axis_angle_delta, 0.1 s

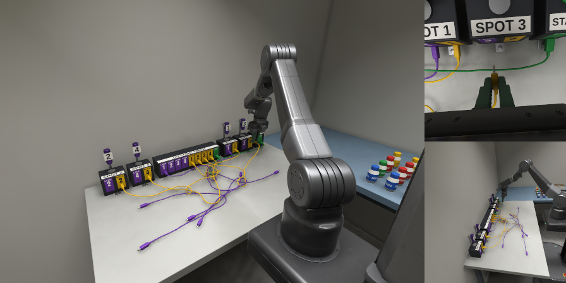R 637 -329 101, 19 1 -98, 2 -100 -1, 11. Base. Camera -173 452 585, 78 -48 -40, -53 -85 -2

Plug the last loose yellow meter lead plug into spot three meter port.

position: 1.5 -2.8 -2.9; rotation: -0.34 -0.26 -0.90 1.0; gripper: 0.0
